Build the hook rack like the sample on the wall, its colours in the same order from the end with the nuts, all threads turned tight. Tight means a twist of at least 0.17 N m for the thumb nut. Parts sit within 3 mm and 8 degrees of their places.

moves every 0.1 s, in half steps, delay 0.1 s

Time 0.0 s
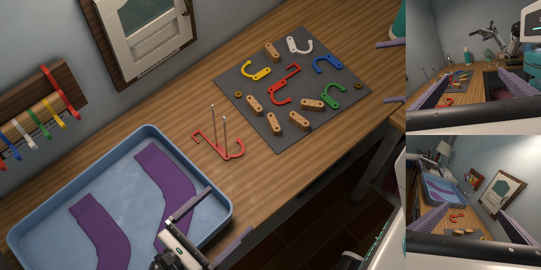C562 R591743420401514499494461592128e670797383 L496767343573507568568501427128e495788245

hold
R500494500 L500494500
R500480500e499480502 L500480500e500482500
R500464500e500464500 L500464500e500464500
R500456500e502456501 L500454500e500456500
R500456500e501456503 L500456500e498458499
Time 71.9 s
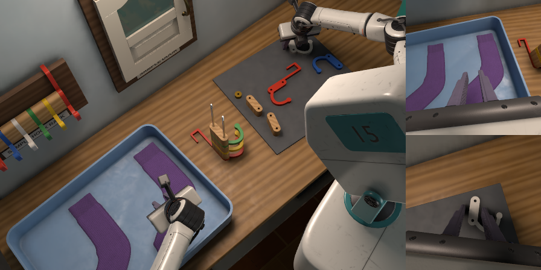C562 R553829515495594534599499517041e610739445 L448798361464582545578500563027e453725260

R500500500500500500477
hold
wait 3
R500476500
R499450496
R491432484500498500500
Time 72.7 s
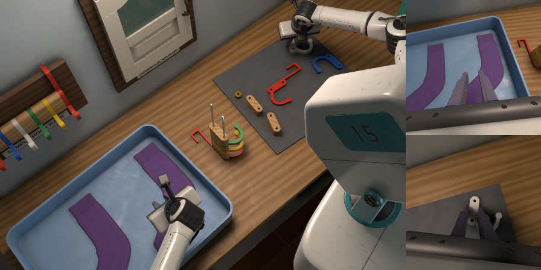C562 R553826515495594534599499517023e610739445 L448798361464582544578500563027e453725260

R481428466500494500500
R466434442498490501500
R456444422498488501500e520474498
R448448410499486498500
R447448406499486498500
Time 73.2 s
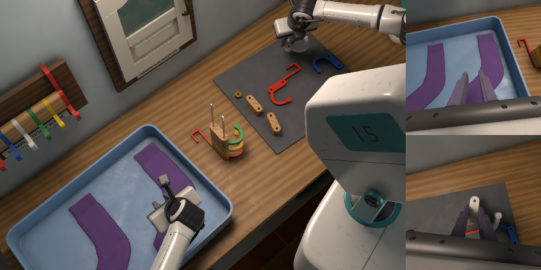C562 R545808500491594534597500525023e617732445 L448798361464582544578500563027e453725260

R445446407499486498500
R447446406497486500500
R444446406498484501500
R445448404500484500500
R447448406499486498500e460480506 Le501500502
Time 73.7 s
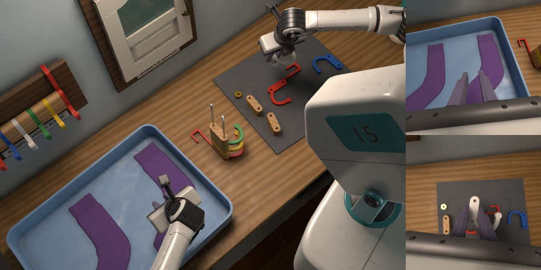C562 R530793474486594533592500539023e615728446 L448798361464582544578500563027e453725260

R445448407499486498500
R445446407500486500500
R447446406498484501500
R447446406497484500500
R447446409499486498500
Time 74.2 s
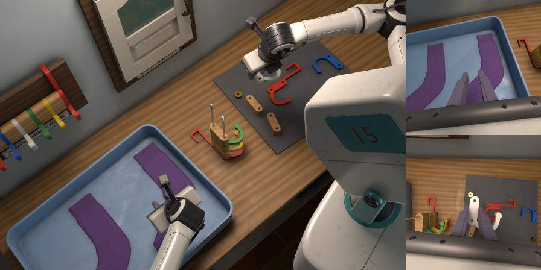C562 R514776445482594530585500552023e598722446 L448798361464582544578500563027e453725260

R448448410500486500500e427468489
R452452415500486500500e432466486
R463462434500490500500
R475476456498494501500
R486488478498496501500
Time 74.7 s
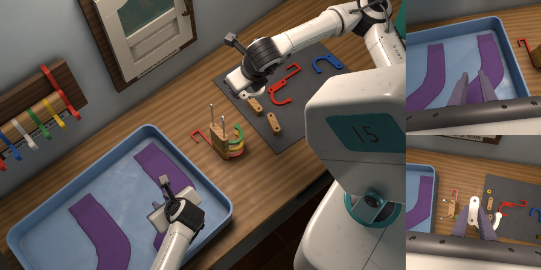C562 R503765426479594528580499561023e582715444 L448798361464582544578500563027e453725260

hold
hold
hold
R481500485
R461500468
R446500457
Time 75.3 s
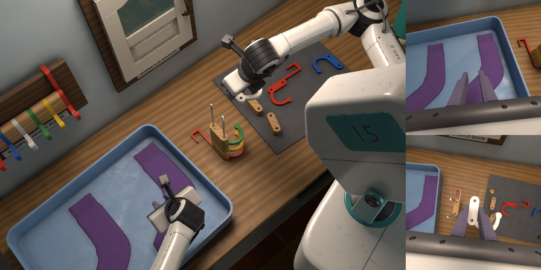C562 R500764423479594527579500562023e578714442 L448798361464582544578500563027e453725260

R445502455
R460506466
R479512482
R492514494
R497512500
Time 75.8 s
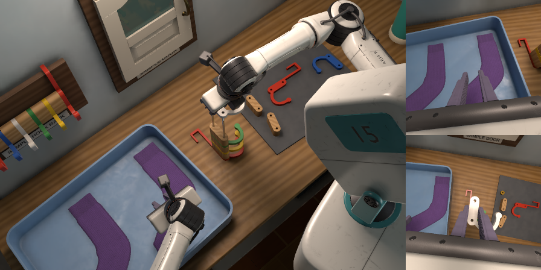C562 R489766414479594528579499561023e565714436 L448798361464582544578500563027e453725260

R500512500
R500512500
R500508500
hold
hold
